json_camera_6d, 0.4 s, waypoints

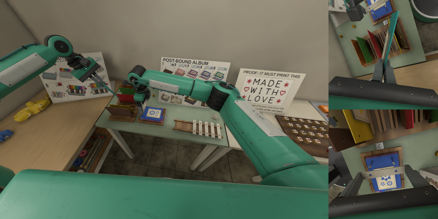R -121 -25 664, 0 64 77, 17 -76 63, 100. L -328 -136 580, 32 49 81, -61 76 -22, 5. Camera 1389, 0 -64 -77
{"right": {"position": [-0.121, -0.025, 0.664], "rotation": [-0.985, -0.131, 0.109, 0.171, -0.761, 0.626], "gripper": 0.100}, "left": {"position": [-0.328, -0.136, 0.580], "rotation": [0.723, 0.423, -0.546, -0.610, 0.762, -0.217], "gripper": 0.005}}

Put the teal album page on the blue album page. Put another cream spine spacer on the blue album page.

{"right": {"position": [-0.134, -0.020, 0.671], "rotation": [-0.985, -0.122, 0.120, 0.170, -0.767, 0.618], "gripper": 0.094}, "left": {"position": [-0.337, -0.143, 0.582], "rotation": [0.562, 0.491, -0.665, -0.705, 0.705, -0.075], "gripper": 0.000}}
